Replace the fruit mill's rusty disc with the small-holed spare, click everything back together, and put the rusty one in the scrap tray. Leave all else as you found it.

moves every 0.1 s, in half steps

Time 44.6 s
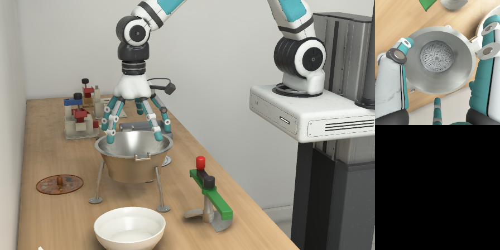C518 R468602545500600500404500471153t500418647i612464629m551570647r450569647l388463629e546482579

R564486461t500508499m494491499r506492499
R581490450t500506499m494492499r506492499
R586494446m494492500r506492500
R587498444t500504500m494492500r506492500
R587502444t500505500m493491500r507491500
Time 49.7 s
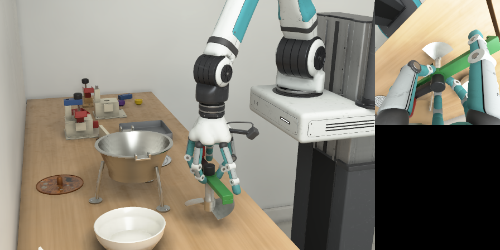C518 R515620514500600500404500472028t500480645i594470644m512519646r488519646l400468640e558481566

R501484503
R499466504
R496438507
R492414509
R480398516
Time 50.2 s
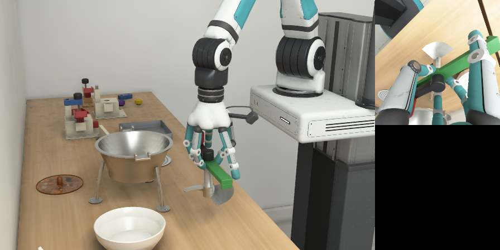C518 R514608515500600500404500472028t500480645i594470644m512519646r488519646l400468640e564477573

R469396525
R455404535
R442412541
R429428549
R422442557t500538468m479466469r522465467
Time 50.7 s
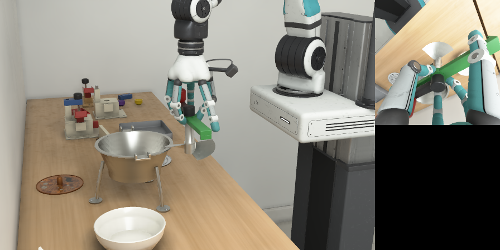C518 R501584524500600500404500472028t500480645i594470644m512519646r488519646l400468640e569474583

R416460562
R411474563
R409490565502502501500
R409504565
R419522557
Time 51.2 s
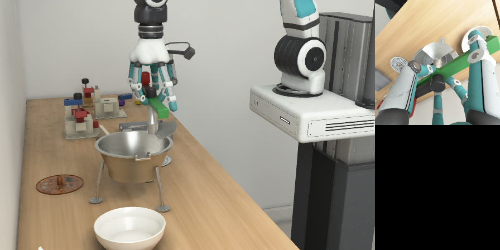C518 R477579540500600500404500472028t500480645i594470644m513519646r488519646l400468640e560476583

R435542548
R459562533
R483578515
R499574504
R504556501
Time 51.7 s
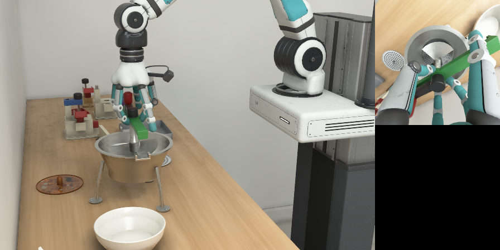C518 R467596547500600500404500472028t500480645i594470644m513519646r488519646l400468640e548481580

R503532502
R503512502r521464467
hold
hold
hold
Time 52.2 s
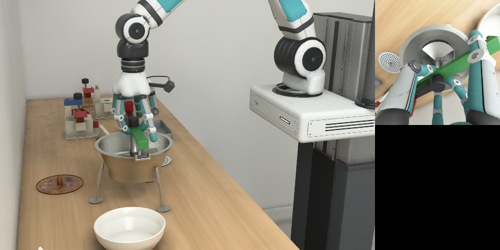C518 R467601547500600500404500472028t500480645i594470644m512519646r487519646l400468640e546482579

Ri510497492r521464466l491497492
Ri513496490
Ri514495489l491497491
Ri512496490l493498493
hold
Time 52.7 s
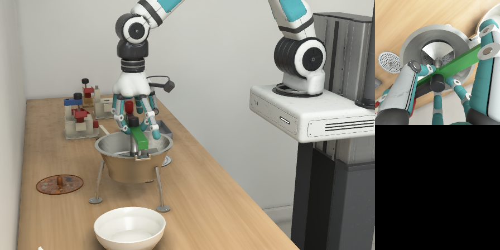C518 R467601547500600500404500472027t500480645i609465632m512519646r487519646l390464631e546482579

hold
hold
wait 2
R501506503
R501514503501498503500
R501520503
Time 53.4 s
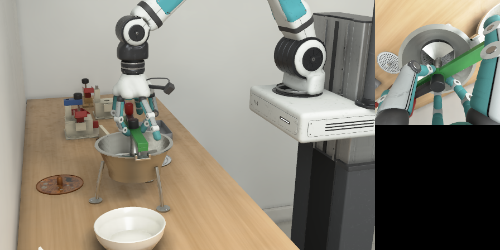C518 R467602547499600501404499472027t500480645i612464629m512519646r487519646l390464630e545482579

R502522504
R502520504
R502516504
R501510503
R502508504
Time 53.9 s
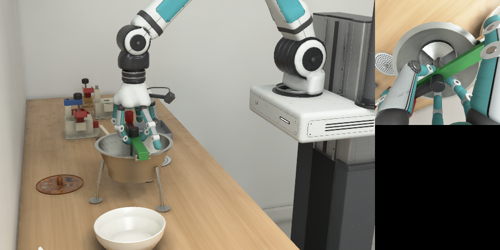C518 R467608547499600501404499472027t500480645i612464629m512518646r487519646l390464630e543483578

R502504501
hold
R501498503
hold
hold
R503508502
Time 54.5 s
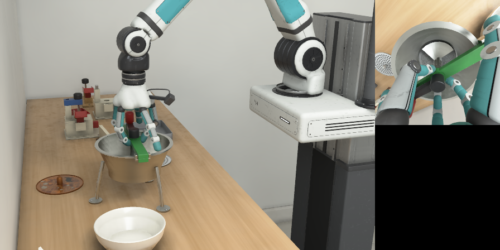C518 R467609547499600501404499472027t500479645i612464629m512518646r487518646l390464630e542484578

R503520502
R503528502
R503536502
R503534502
R505532503
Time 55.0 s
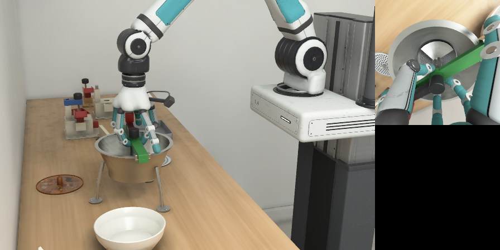C518 R466610546497600500404498471026t500477645i612464629m512516643r487516644l390464630e541484577

hold
hold
R507520504
R507510504
R507500504
R507492504
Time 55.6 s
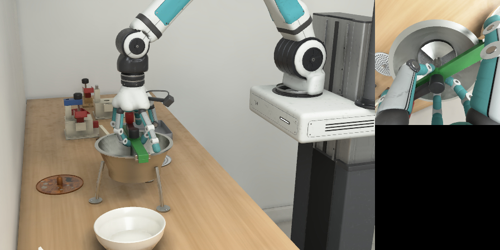C518 R466610546499600501404499471026t500477645i612464629m512516644r487516644l390464630e542484577

R507492504
hold
hold
R507496504t500524487m488482488r512481487l499500500
R507498504t500499500m500499500r500499500l500501500
Rm500500499r500499500l501500500
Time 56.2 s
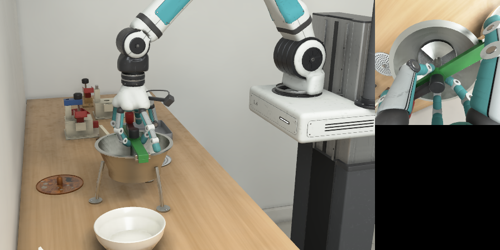C518 R466609546498600501404498472028t500476646i612464629m513517645r487517645l389464630e542484577

R505500503m500500499r500500499
Rt500500499m500499499r500499499
R505498503t500499500m500499499
R505488503t500495500m503502500r497502500
R503474502t500490500m507508500r493508500l496499498
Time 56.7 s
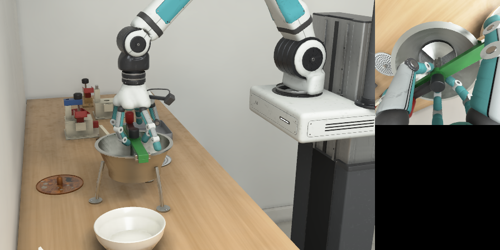C518 R467608547498600501404499472037t500472646i612464629m515521645r485521645l392465632e543484578

R502454504t500489501m510512501r490512500l497499499
R502438504r492511501l500500501
R501432503i501499500m504505501r497506501l499500500
R501436503t500498500r500501501
R501450503m499500501
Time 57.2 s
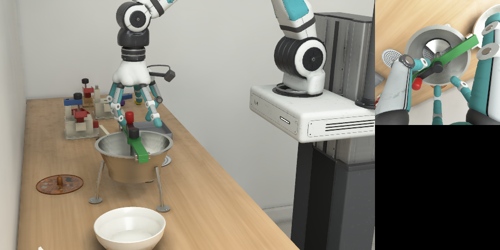C518 R467592547498600501404498472061t500462646i614463628m523531646r477531646l387464629e549480580

R501468503
R501484503
hold
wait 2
Rt500497501i499501501m502502501r499502501l501500501
R502498501t500485504i492503506m509512504r491512504l507502506
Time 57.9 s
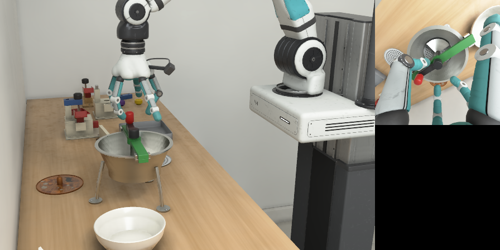C518 R467590547499600501404499472063t500460647i612464630m523532647r477532647l388464630e551479581

Rt500467504i483506512m520527504r480527504l517505512
Rt500460501i477507515m526536500r474536500l523508515
Rt500466497i480506512m522531496r478531496l520507512
Rt500478496i487504507
hold
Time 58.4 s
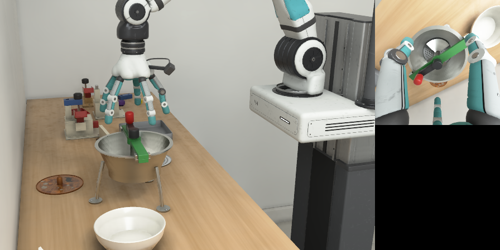C518 R467590547499600501404499472158t500412648i587472646m551572648r449571647l413472646e551479581

hold
Rl501500500
R495492504t500509500i496501500m499497500r502498500l504501500
R481484507t500512500i493502500m496494500r504495500l507502500
R456480509i491503500m495492500r505492500l509503500
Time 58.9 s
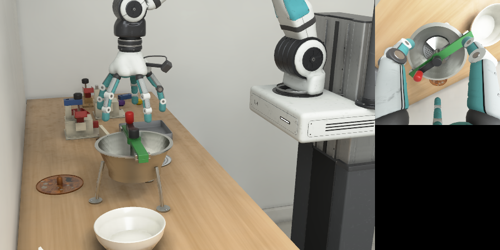C518 R465588547499600501404499472154t500418648i582473647m551570647r450570647l418474647e550480581

R426486514t500508499i491503499m494492499r506491499l510503499
R405500517i490504499m494492499r506491499l510503499
R399512520t500505500i490504500m494492500r506492500l509503500
R398524521500500500500t500505500i490504500m494491500r506492500l509503500
R401532523t500506500i490503500m493491500r507491500l510503500
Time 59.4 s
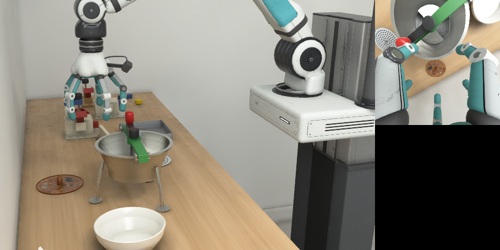C518 R438590551500600501404500472123t500429647i565479647m540555647r460555647l434479647e532490579

R407544525t500506500i489503500m493491500r507490500l511503500
R413554527t500507500i489503500m493491500r507490500l511503500
R422566528t500508500i489504500m493491500r507491500l511504500
R432576527t500508500i488504500m493490500r507491500l511504500
R445586529499500502500t500508500i489504500m493490500r507490500l511504500
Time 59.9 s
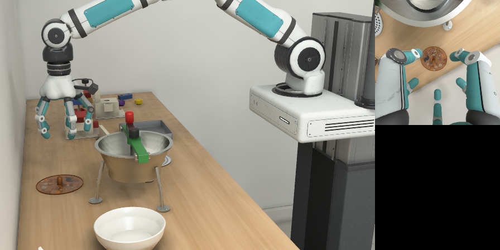C518 R417607558500600501404500471093t500440647i549484647m530542647r470542647l450484647e512509578

R459592530t500508500i489504500m493490500r507490500l511504500
R471596529t500509500i489504500m493490500r507490500l511504500
R484594528500500500500t500510500i489504500m493490500r507490500l512504500
R495580523t500511500i495501500m497496500r503496500l505501500
R499558516t500511500i495501500m497496500r503496500l505501500
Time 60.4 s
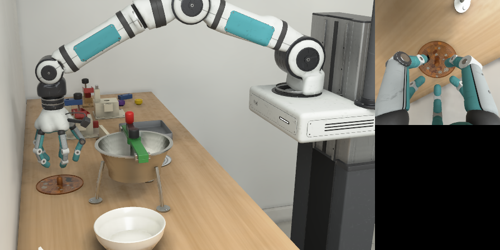C518 R411631564501600500404501471063t500455647i535489647m522530647r479529647l464488647e502525580

R503532509t500511500l504501500
R504512505t500505499i493502498m496494498r504494498l507502498
Rt500519492i473509487m483477487r517477487l528509487
Rt500502500i500500501m501500500r500501500l501500500
Rt500505499i496501499m498497499r502497499l504501499
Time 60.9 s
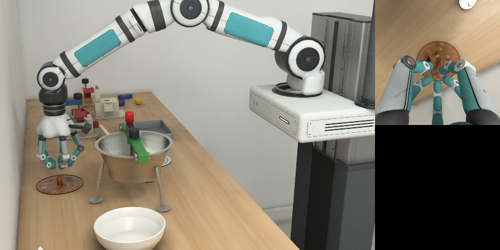C518 R411634565500600500404500471035t500470644i522493643m513518643r487518642l479493643e502527580

Rt500494504i514496506m509512506r491512506l486496506
Rm505507503
hold
hold
R502510501t500504500i496501500m498497500r502497500l504501500
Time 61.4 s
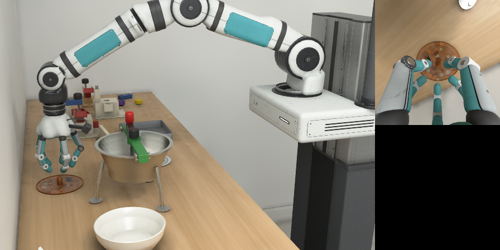C518 R411634565500600500404500471051t500466647i532490647m520527647r480527647l468490647e502527580

R501526498t500505500m497496500r503496500
R501538498t500505500i495501500m497496500r503496500l505502500
R501542498t500505500i495501500m497496500r503496500l505502500
R503538502t500505500i495501500m497496500r503496500l505502500
R503526502t500505500i495502500m497496500r503496500l505501500
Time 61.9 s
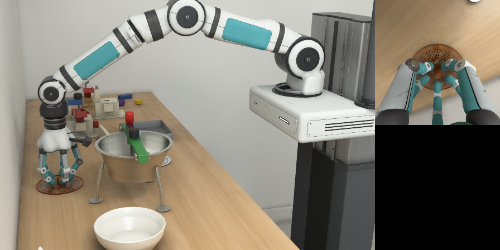C518 R411644565500600501404500471036t500474647i525492647m515521647r485521647l476492647e499532580

R503512502t500505500i495502500m497496500r503496500l505501500
R502502501t500505500i495502500m497496500r503496500l505501500
Rt500505500i495502500m497496500r503496500l505502500
Rt500505500i495502500m497496500r503496500l506502500
Rt500505500i495502500m497496500r503495500l506502500
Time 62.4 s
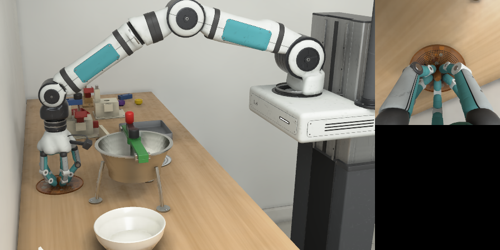C518 R411646565500600500404500471022t500482647i518494647m511516647r489516647l483494647e499533580

Rt500505500i494502500m497496500r503495500l506502500
Rt500505500i494502500m496495500r503495500l506502500
Rt500505499i494502499m496495499r504495499l506502499
Rt500506500i499500499m499499499r501499499l502501499
R502496501t500508495i488504492m493490493r507490493l513504492
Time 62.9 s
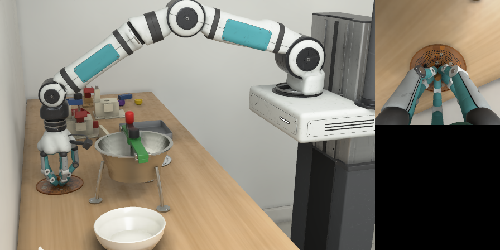C518 R411645565500600500404500471013t500487648i514496648m509513648r491512648l487496648e499533580

R502482501t500515490i477507484m486481485r514481485l523507484
R502466501t500520485i470510477m481474477r518474477l530509476
R502456501i471509478m482475478r518476478l529509477
R503458502t500519487
R502472501i472509479m483475478l528510478
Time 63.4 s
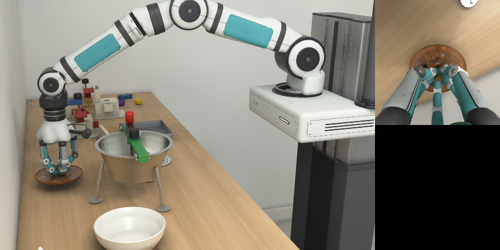C518 R411637564500600500404500471010t500488646i512496646m508512646r492510646l489496646e501528580

hold
hold
hold
hold
R504482508
R509464515
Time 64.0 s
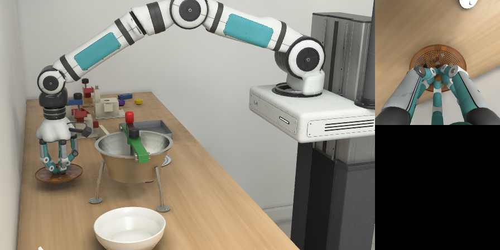C518 R411636565500600501404500471010t500488646i512496646m508511646r492511646l489496646e501527580

R518450538
R531450561
R540456581i473510479m484475478
R546464590
R547472593
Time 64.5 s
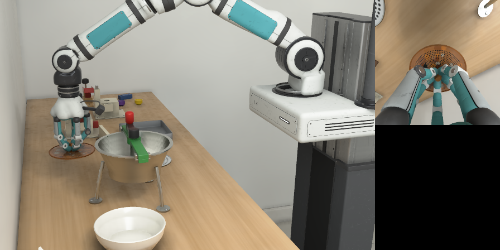C518 R419625581500600500404500471010t500488646i512496646m508511646r492511646l489496646e508512588

R547478593
R547484596
R547486596
R547488596
R548490594
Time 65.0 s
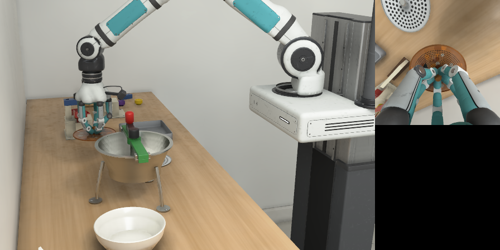C518 R431621606500600500404500471010t500488646i512496646m508511646r492511646l489496646e517502599

R549492597
R549494597
R547498596
R548500594
R548502594
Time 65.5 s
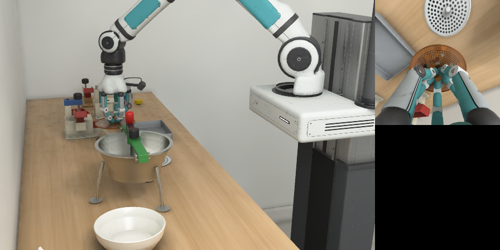C518 R443620632500600500404500471010t500488646i512496646m508511646r492511646l489496646e523497610

R548504594
R548508594
R548512594
R548516594i473511480m484474478l528510479
R546522590
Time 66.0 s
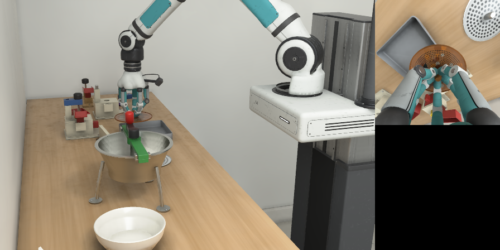C518 R456623657500600500404500471010t500488646i512496646m508511646r492511646l489496646e528497621

R542532582
R537538572
R527538546
R515532522
R506518506
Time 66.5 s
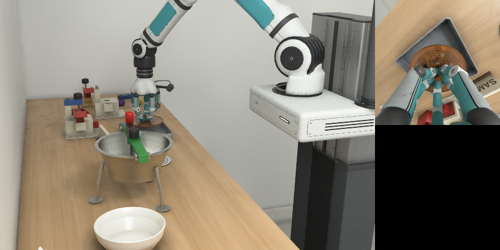C518 R463632672500600500404500471010t500488646i512496646m508511646r492511646l489496646e527502631

hold
hold
hold
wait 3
R503498495
hold
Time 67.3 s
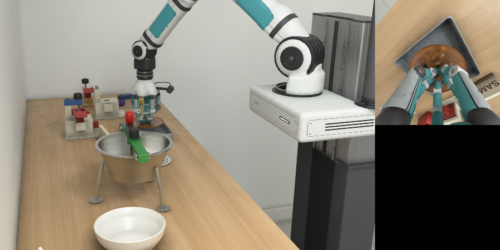C518 R464633673500600500404500472010t500488646i512496646m508511646r492511646l489496646e527502631

hold
hold
R502512497
R500528493
R499542494
